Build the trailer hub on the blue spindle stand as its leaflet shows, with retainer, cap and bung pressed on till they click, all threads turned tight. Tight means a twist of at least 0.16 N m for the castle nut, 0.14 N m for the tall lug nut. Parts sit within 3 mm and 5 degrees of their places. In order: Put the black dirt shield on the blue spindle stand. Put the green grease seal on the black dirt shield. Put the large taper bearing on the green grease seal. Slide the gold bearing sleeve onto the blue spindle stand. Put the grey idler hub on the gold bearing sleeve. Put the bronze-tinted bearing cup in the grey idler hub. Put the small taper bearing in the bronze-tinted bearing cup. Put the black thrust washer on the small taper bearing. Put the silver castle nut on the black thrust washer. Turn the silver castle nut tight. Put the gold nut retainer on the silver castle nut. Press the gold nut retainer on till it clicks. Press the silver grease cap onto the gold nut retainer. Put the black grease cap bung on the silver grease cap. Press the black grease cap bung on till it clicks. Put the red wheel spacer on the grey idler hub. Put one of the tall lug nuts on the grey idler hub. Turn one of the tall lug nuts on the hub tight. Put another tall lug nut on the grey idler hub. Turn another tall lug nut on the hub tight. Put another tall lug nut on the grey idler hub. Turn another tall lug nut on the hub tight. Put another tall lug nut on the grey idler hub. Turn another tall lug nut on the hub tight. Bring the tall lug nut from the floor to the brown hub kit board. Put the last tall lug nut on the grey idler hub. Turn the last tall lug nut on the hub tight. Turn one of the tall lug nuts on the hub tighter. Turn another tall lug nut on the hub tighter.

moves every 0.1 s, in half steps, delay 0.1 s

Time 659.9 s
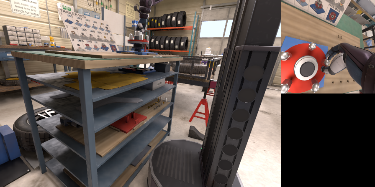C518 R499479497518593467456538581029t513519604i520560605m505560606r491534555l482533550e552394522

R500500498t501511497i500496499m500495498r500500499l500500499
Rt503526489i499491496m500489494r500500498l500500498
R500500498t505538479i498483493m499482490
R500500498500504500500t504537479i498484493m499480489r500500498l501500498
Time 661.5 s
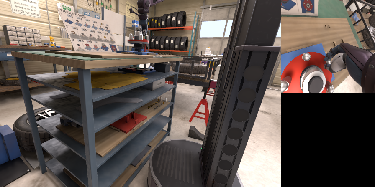C518 R498480497498593464503536593011t508527604i519545603m506556605r492536547l482535543e550397519

R507500504496544499500e490490498
R509500504496570499500e486488497
R509500504498582500500e479486493
R507500504498568498500t515535480i499496498m498478490e487492495
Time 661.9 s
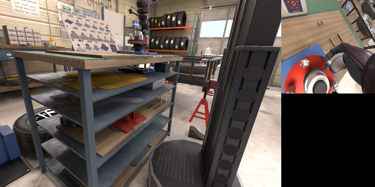C518 R498480497487593466529537588011t506527604i518544603m507557605r492536547l482535543e548396519

R508500502497540497500
Rt511532482i499493497m498475488
Rt499517490i499486494m500484493
Rt498511494m501490496
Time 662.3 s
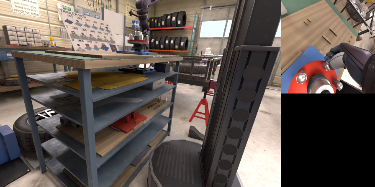C518 R500481500480593469550536579000t519547596i519551605m504543601r492536547l482535543e547395518

Rt498509495i498486494m501497499
Rt494482508i499499501m502511507r500498508l501498507
R497498495m502512507
R501498496m501511505
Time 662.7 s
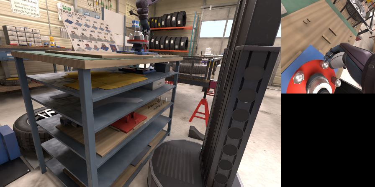C518 R500480499480593469550537578000t517546598i521552606m505546604r492534551l482533546e547395518

R500498492t495480506m500502500
Rt495479506m499498499r500500501l500500501
R501498494500500500500t495477506
Rt494475505
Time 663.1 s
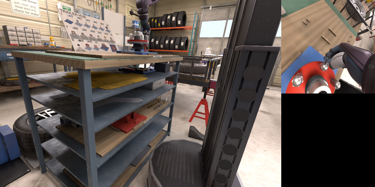C518 R500480501480593469550537578000t515541601i521550606m505551606r492534555l482533550e548395519

Rt494474504
Rt494475503
Rt494474503
R496496483t493474503
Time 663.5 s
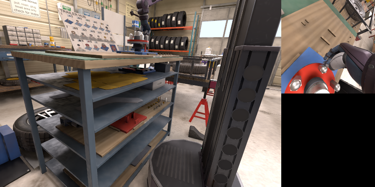C518 R501480502480593469551536578002t514535603i520549605m505550606r492534555l482533550e548395519

R496484483t493473503
R494466482t493472503e495472505
R496452481e494454509
R496448483t492471502e492448509
